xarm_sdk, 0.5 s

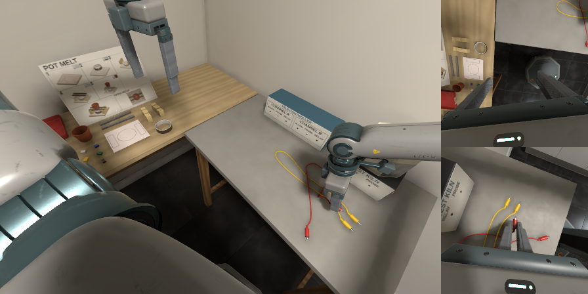R 522 -125 925, -3 -34 -94, -100 8 0, 11. L 382 437 1244, 0 0 -100, 0 -100 0, 128. Camera 119 47 1482, 54 37 -76, 57 -82 0
right.set_servo_cartesian([522.1, -125.2, 925.4, 179.9, -20.2, -94.3])
right.set_gripper_position(76)
left.set_servo_cartesian([381.6, 436.6, 1243.8, 179.9, 0.1, 0.0])
left.set_gripper_position(850)

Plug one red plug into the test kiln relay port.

right.set_servo_cartesian([557.7, -124.9, 924.1, 180.0, -20.0, -70.0])
right.set_gripper_position(0)
left.set_servo_cartesian([381.5, 436.4, 1243.7, 179.9, 0.1, 0.0])
